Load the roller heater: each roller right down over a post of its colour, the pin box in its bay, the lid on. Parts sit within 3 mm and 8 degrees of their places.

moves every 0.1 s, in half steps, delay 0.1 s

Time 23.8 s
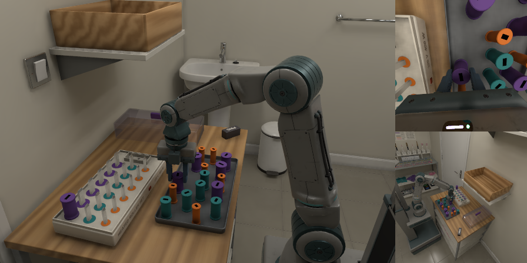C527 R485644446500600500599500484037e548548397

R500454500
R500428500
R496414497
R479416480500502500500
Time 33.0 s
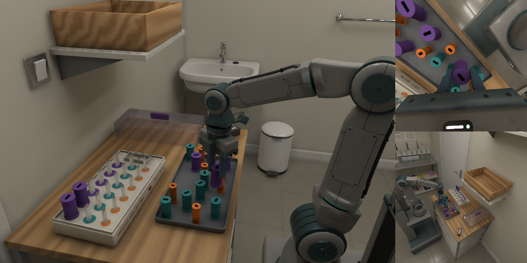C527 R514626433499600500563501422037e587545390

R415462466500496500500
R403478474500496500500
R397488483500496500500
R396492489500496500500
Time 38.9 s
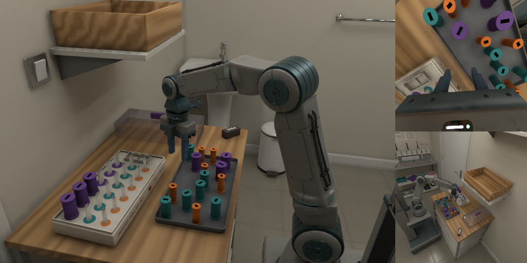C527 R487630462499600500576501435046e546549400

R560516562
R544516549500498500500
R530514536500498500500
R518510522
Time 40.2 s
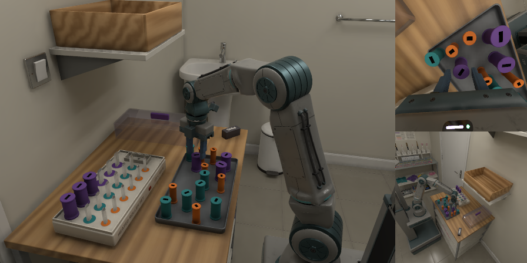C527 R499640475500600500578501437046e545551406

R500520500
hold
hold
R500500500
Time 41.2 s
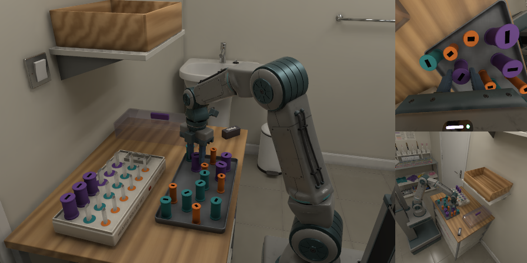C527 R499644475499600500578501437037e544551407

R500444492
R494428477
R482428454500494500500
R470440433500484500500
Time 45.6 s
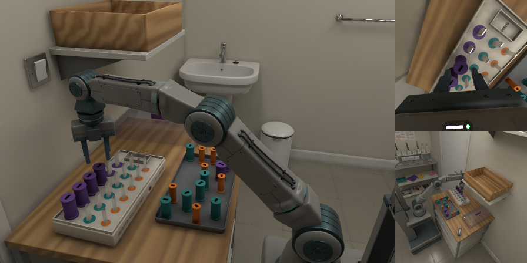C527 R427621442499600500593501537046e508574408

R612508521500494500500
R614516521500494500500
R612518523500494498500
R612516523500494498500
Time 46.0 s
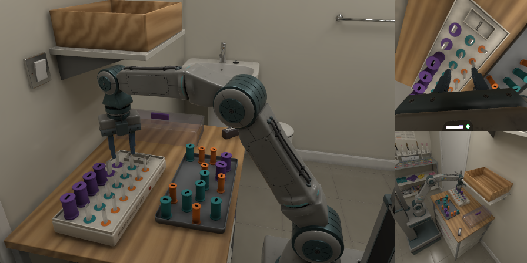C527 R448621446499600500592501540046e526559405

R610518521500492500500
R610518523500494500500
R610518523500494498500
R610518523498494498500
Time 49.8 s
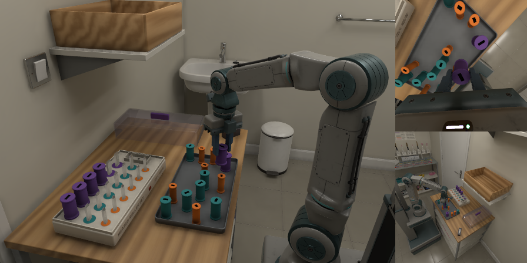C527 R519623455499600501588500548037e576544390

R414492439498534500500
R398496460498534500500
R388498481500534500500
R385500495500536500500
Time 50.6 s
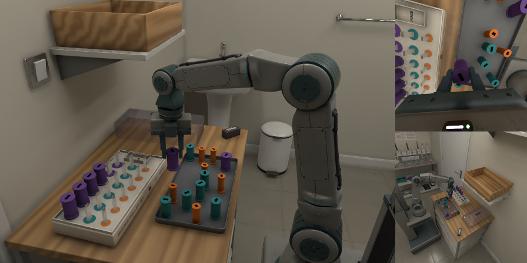C527 R479619441500600500600500500037e554547397

R389500526502534500500
R389500528502534502500
R391500530500536502500
R394500533500536502500
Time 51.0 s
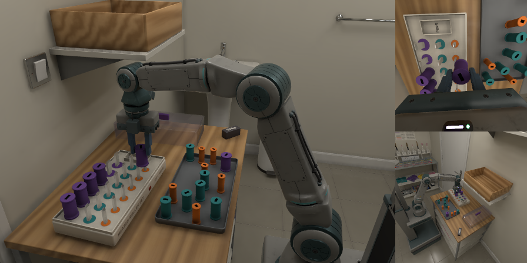C527 R455619446500600500597500475037e533555405

R403502531500534500500
R418502527502532500500
R441504521502528500500
R463506515500522502500
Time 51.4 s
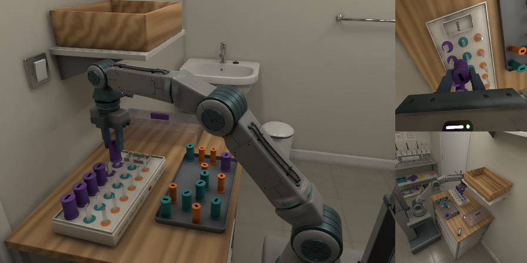C527 R435619452500600500588500452037e513571412

R482504507500514502500
hold
R500498500
hold
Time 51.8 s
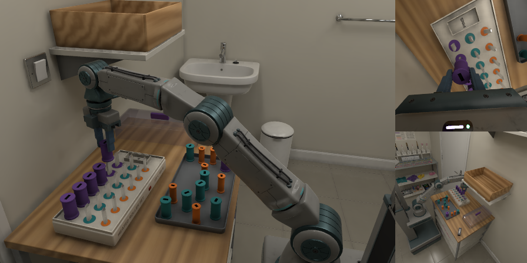C527 R430620454499600500582500443037e507577415

hold
R500502500
R500506502500502500500
R500514502
R500522500500502500500
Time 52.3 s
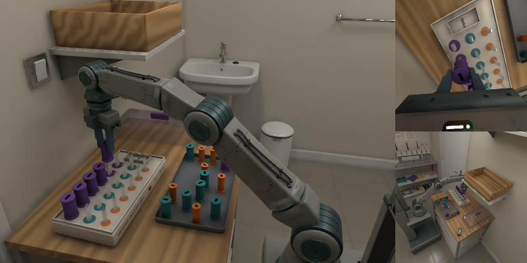C527 R430620454499600500582501442037e507577415

R500530498
R500538500
R500542500
R500540500
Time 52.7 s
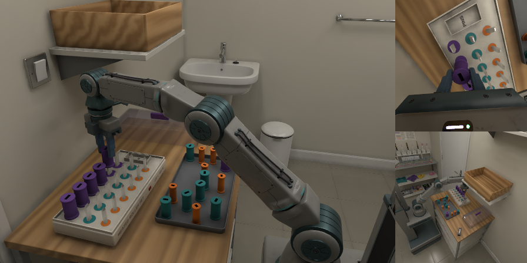C527 R430628454499600500581500441037e508576414

R500530500
R500522500
R500512500
hold
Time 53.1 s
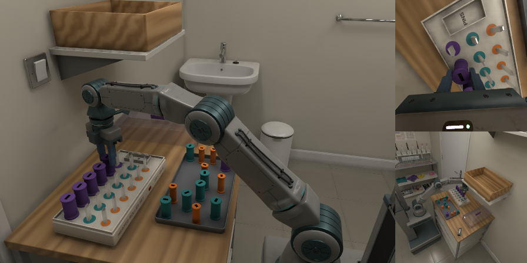C527 R430634454499600500581500442037e508576413

hold
R500502500500500500510
R500502500500500500509
hold
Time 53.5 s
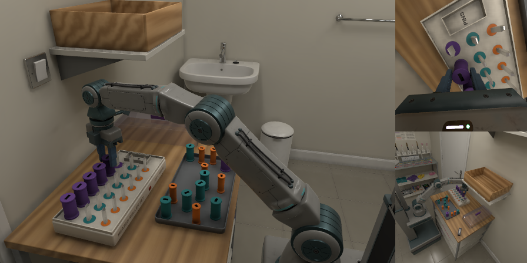C527 R430634454499600500581501442047e508576413

hold
R500488500
R500466500
R508444500
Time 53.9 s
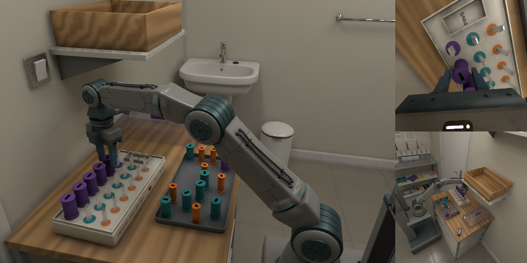C527 R429632454499600500581501442046e508576413

R519430497
R543440496502500498500
R575468492505502497500
R600494488505504495500
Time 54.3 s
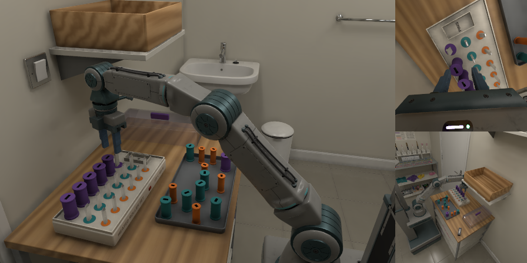C527 R436620453500600501581501441046e512572412

R610506490507504493500
R609512494507504493500
R607514496509504494500
R608514502510506492500
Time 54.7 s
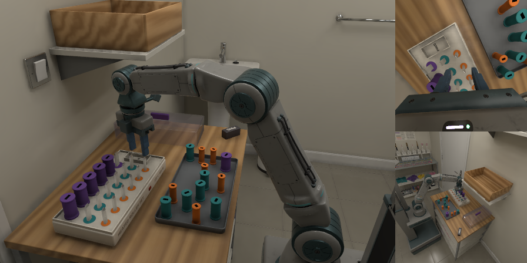C527 R461622452504600507579501439046e534554402

R607516504508506491500
R606516508508504491500
R608514512510504492500
R607514518510504492500
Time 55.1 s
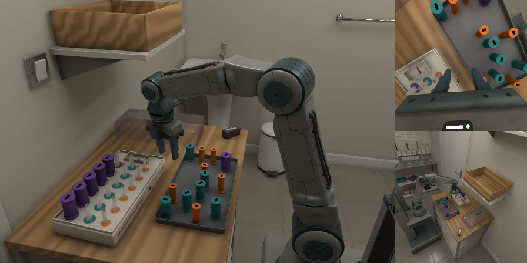C527 R481625453509599513577501436046e545549398

R605514524508506491500
R602516531508506491500
R599516537508504491500
R595516546508504491500
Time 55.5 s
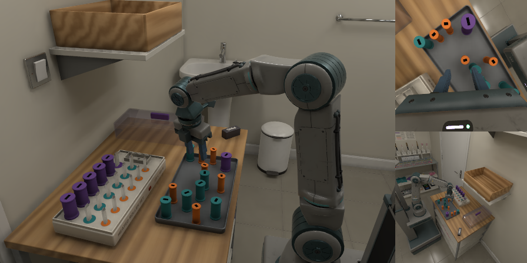C527 R503629459515597518575501433046e558546396

R591514556508506491500
R580514560510504492500
R568516560510504492500
R550514550508504491500
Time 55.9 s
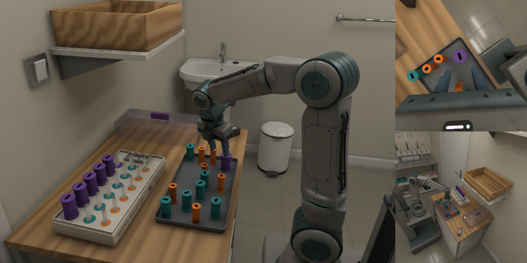C527 R521632471521595524573501431046e564545396

R531512538505504493500
R516508523505502497500
R506504509
hold
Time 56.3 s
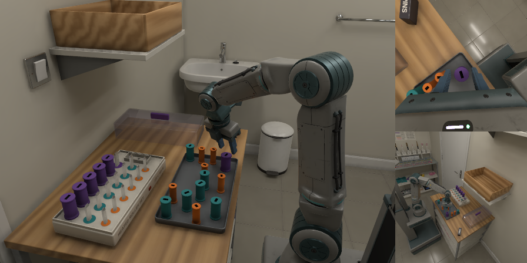C527 R527634478525593527571501429046e562546398

R500500500500500498500
hold
hold
R498510498
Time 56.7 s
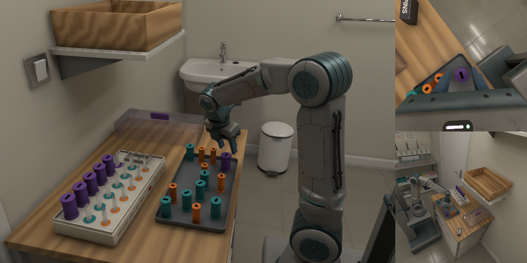C527 R527634478526593527571500429046e561546398

R498524498
R500538500
R500542500
R500532500
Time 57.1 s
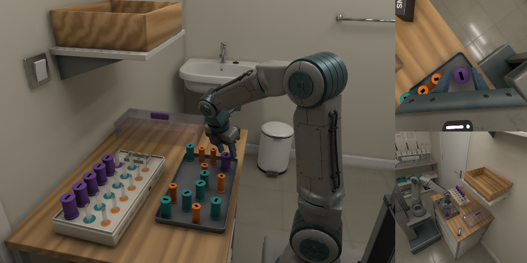C527 R527640478526593527571500429046e559546399

R500520500
hold
hold
hold
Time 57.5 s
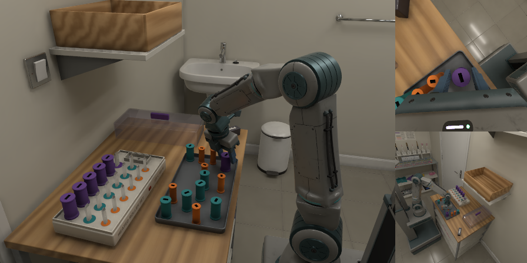C527 R527644478526593527571500429046e557547400

R500500500500500502487
hold
hold
hold
R500488500
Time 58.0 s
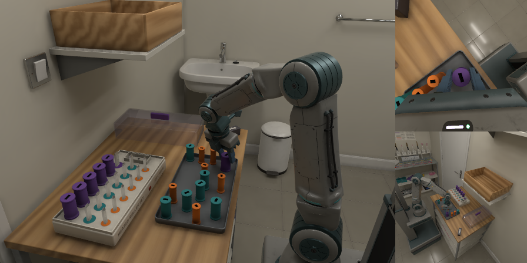C527 R527644478525593527571501429037e557546400

R500466500500500500494
R498440500
R498420500
R478422490500500498500
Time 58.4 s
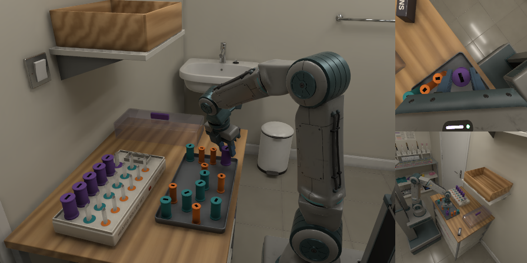C527 R527635478525593527571501430037e560546398

R439438476500496498500
R407460466500494498500
R394474466500492500500
R391482471500492500500
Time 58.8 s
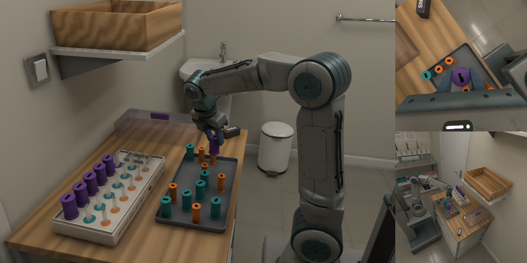C527 R513623472525593528573501432037e561546397

R390488477500490500500
R388490481500490500500
R389488485500492502500
R386488491500492502500
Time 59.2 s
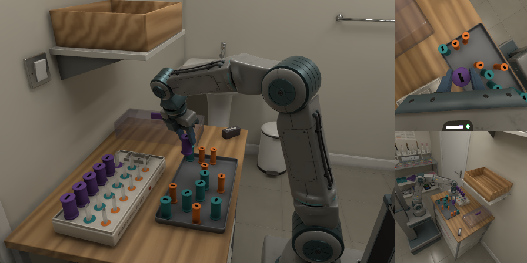C527 R490620467523593529577500437037e548549399

R387490495500490500500
R386490499500490500500
R386488501500490500500
R387490503500490500500
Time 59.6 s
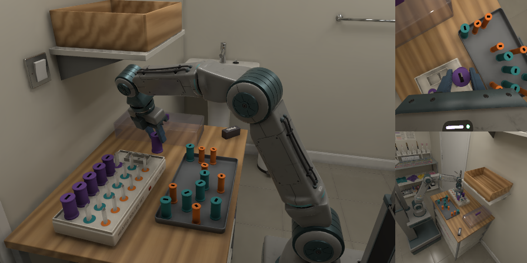C527 R466618466521593530581500442037e531556402

R387492505500490500500
R395496509502490502500
R406502511502490502500
R429510509500492500500
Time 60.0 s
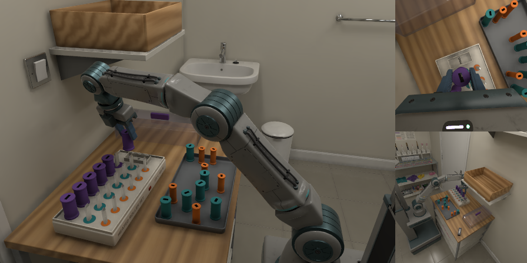C527 R443616467519593532585500448037e512570408

R452518505500494500500
R477516504500496500500
R491506502
hold
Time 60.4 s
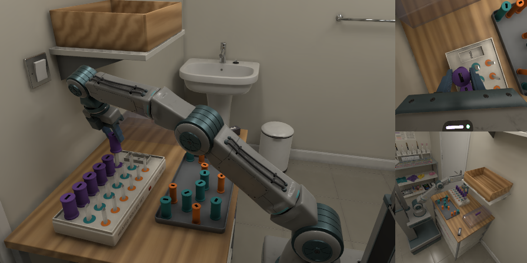C527 R434619468518593533587500451037e502582412

hold
hold
hold
R502504500502500502500
R502508498
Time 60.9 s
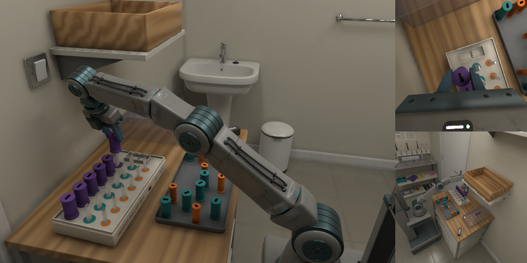C527 R434619468518593533587500451037e502583413

R502514498
R500522500
R500530500
R500536500
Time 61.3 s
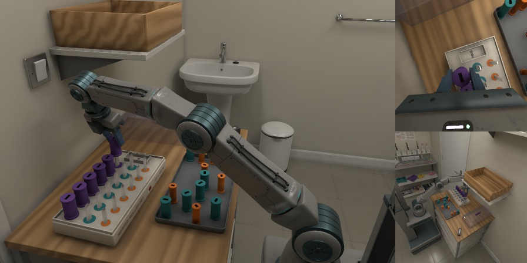C527 R434623468517593533587501451037e503580411

R500542500
R500542500
R500532500
R500522500e503500507
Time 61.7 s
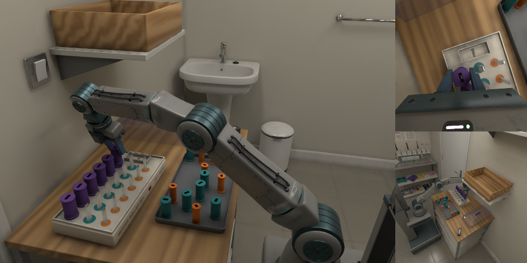C527 R434632468517593533587501451037e503580410

R500512500e503500507
hold
hold
R500502500500500500510
R500498500500500500509
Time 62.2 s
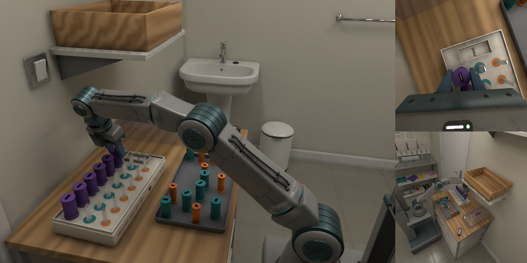C527 R434633468517593533587501451037e504580411

R500480500
R500454500
R505430497
R510420490
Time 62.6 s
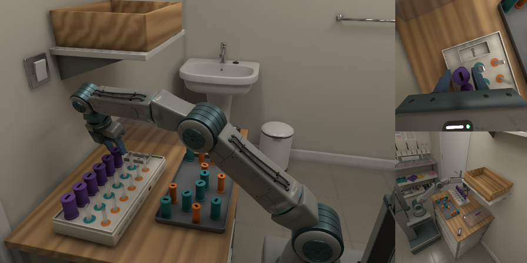C527 R434629468517593533587501451046e504580411

R533438464496496501500
R555470437491492504495
R570498420489488506500
R570518418486486508500
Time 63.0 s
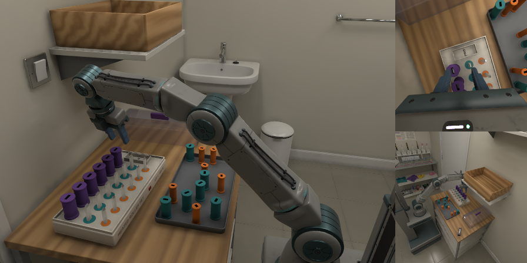C527 R441617461515594531589501454042e512570406

R568530419484484507500
R570532420483484505500
R568534419483484505500
R568532419483486505500
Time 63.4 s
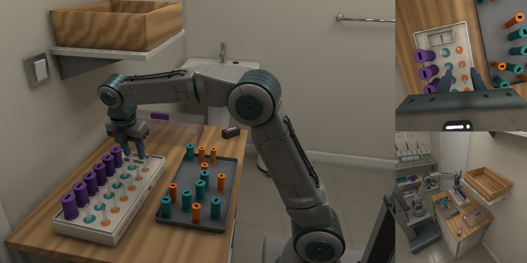C527 R455622444507597522593502464041e532555398

R568532419483486503500
R568534421483486503500
R560532428483484503500
R552526441483484503500
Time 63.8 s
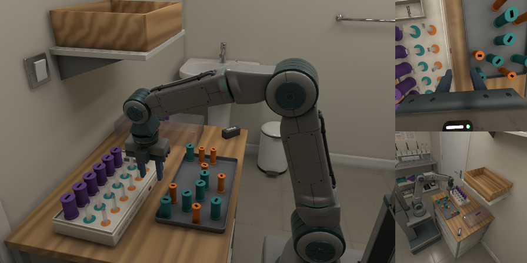C527 R469630427502599511597501474041e549548393

R536522458486488501500
R524516472487492502500
R511510484
R503504494498498500500
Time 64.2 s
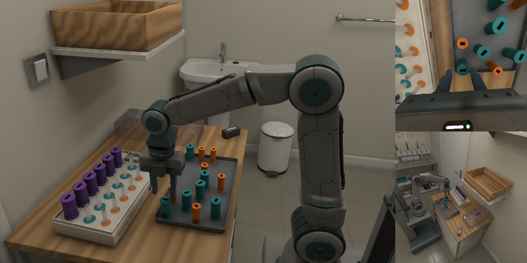C527 R478635417499600501599501483041e557546392

hold
hold
R500510500498500500500
R500524500
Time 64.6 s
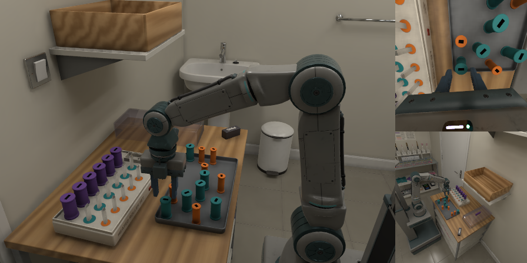C527 R478635416499600500599501484041e557546392

R500536502
R500540502
R502532500
R500520500
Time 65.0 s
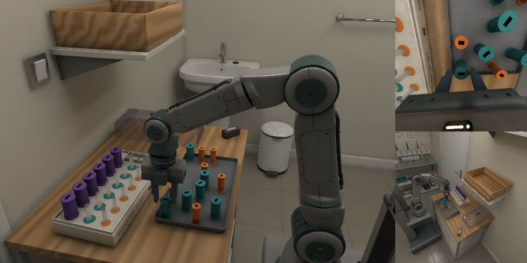C527 R478642417500600500599500484041e555546392

R500508500
hold
hold
R500500500500500500486
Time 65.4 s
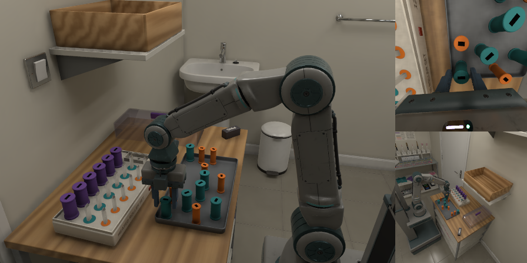C527 R478644417499600500599500484041e553547393

R500500500
hold
hold
R500488500500500500493
R500466500500500500504
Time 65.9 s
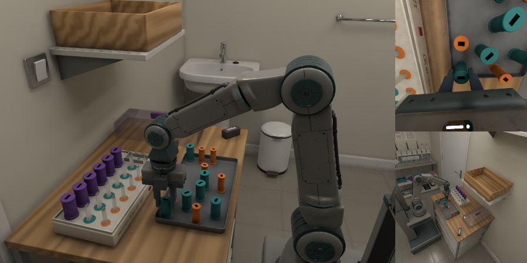C527 R478644417500600500599500484031e554547393

R491446492
R476434477
R463442471500494500500
R462460475500484500500
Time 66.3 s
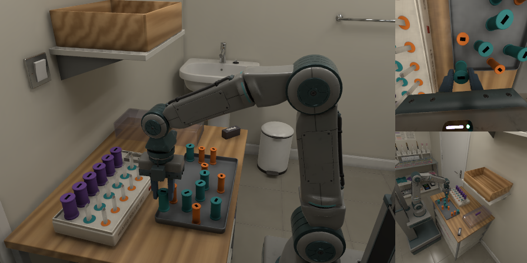C527 R476635414499600500599501484031e556546392

R463474481500474500500
R463478483500468500500
R462478485500464500500
R461480489500464500500
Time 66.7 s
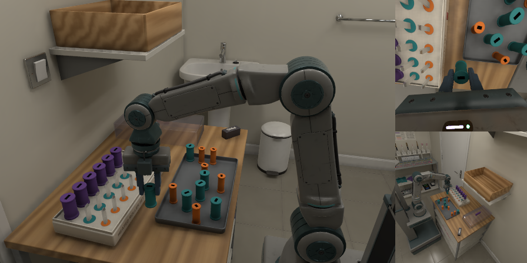C527 R468627410500600500600500501031e552547391

R461482489500464500500
R461482489500464500500
R459482490500464502500
R459482490500464502500
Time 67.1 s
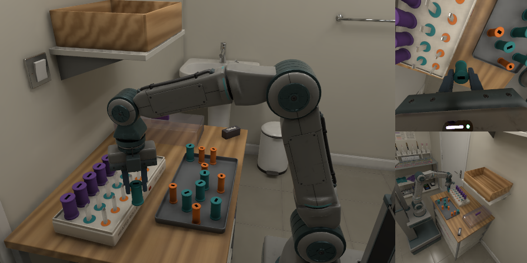C527 R460623407500600500596500527031e545549392

R459482490500464500500
R459482492500464500500
R458484494500464500500
R459484492500464500500
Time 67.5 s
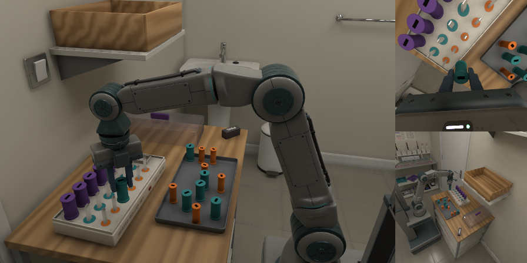C527 R451619405499600500586500552031e538551393

R459486492500464500500
R458486494500464500500
R458488496500464500500
R456490496500464502500
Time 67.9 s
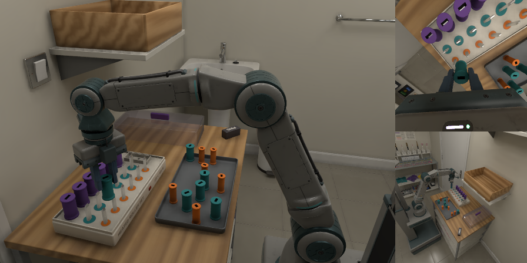C527 R442616403500600500566500575031e528556395

R454494495500464502500
R456500496500464500500
R462512497500464500500
R474520497500464500500
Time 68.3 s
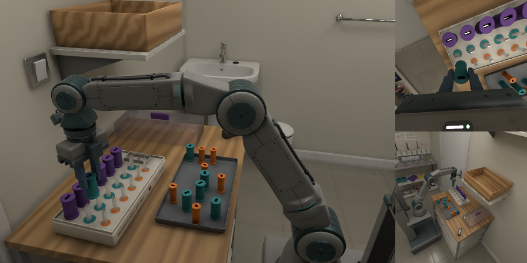C527 R433615402499600500547500588031e521561396

R486522499500466502500
R494518499500472502500
R500512500500482500500
R500504500500492500500
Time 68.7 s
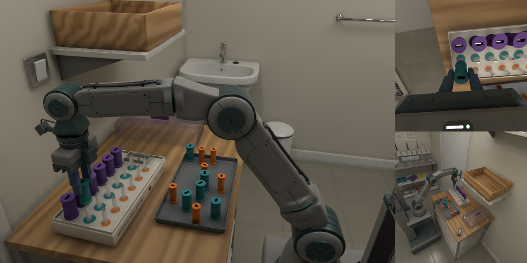C527 R429619402499600500525501597031e518563397

hold
hold
R500504500
R500508500
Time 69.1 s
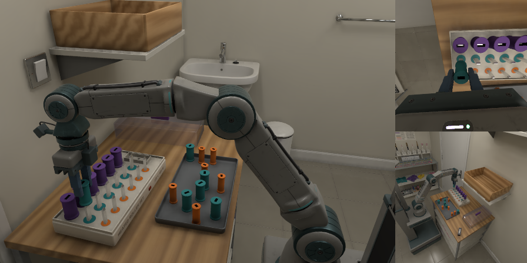C527 R429620402499600500521501598031e518563397

R500516500
R500522500
R500532500
R500538500
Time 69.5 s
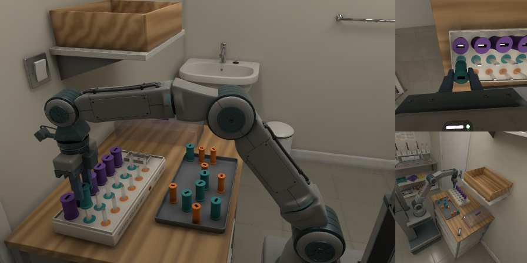C527 R429623402499600500521500598031e518563397

R500542500
R502540500
R502532500
R500522500
